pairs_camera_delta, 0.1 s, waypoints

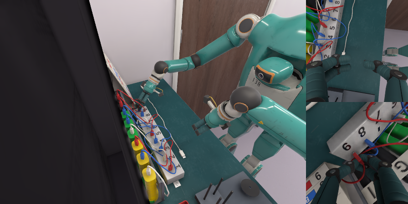R -76 22 841, -51 85 16, -7 15 -99, 0, tips 0 -2 143, 12 13 147, -12 1 143. L 197 102 613, -20 46 86, 88 -30 36, 24, tips 0 21 129, 12 -20 131, -12 -20 130. Base. Camera 633, -4 -76 -65

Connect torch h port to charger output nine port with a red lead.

R: position x=+0 y=+9 z=+8 rotation rx=+0.4 ry=+0.4 rz=-0.5 thumb thumb_x=+0 thumb_y=+24 thumb_z=-17 index index_x=+0 index_y=-28 index_z=-13 middle middle_x=+0 middle_y=-14 middle_z=-7 | L: position x=-1 y=+0 z=+0 rotation rx=+0.0 ry=+0.0 rz=-0.1 grip=+1 thumb thumb_x=+0 thumb_y=+0 thumb_z=+0 index index_x=+0 index_y=+1 index_z=+0 middle middle_x=+0 middle_y=+0 middle_z=+0 | base forward=-1 left=+0 turn_left=+0.0
